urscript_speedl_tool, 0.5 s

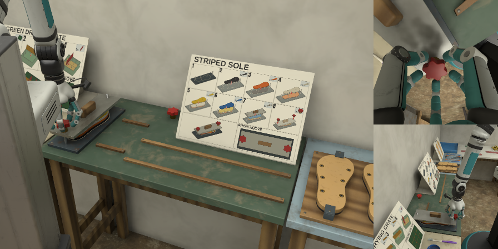R -402 670 1105, 0 100 0, -39 0 -92, 52, tips 0 -34 147, 32 -10 146, 20 28 146, -19 27 146, -33 -10 147. Base. Camera 767, 1 52 85, 100 -1 0

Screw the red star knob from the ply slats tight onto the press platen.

speedl(in_tool([0.000, -0.002, -0.001, 0.02, 0.00, -0.29]), a=5)
rq_move(172)
set_thumb([0.000, 0.000, 0.000])
set_index([0.000, 0.000, 0.000])
set_middle([0.000, 0.000, 0.000])
set_ring([0.000, 0.000, 0.000])
set_little([0.000, 0.000, 0.000])
set_base([0.000, 0.000, 0.000])
